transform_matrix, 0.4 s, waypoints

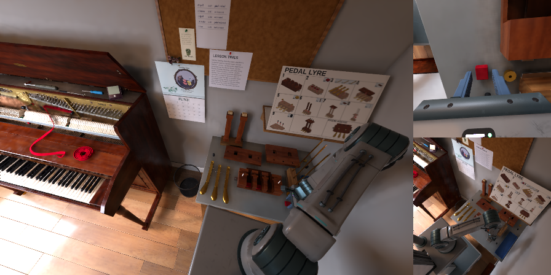R 386 -210 31, -1 0 -100, 100 8 -1, 39. Base. Camera -2 172 920, 62 18 -76, 28 -96 0
matrix: -0.084 0.996 -0.012 0.386 0.996 0.084 0.001 -0.210 0.002 -0.012 -1.000 0.031; gripper: 0.039
base: 0.000 0.000 0.000

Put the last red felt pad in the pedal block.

matrix: -0.084 0.996 -0.010 0.386 0.996 0.084 0.000 -0.210 0.001 -0.010 -1.000 0.019
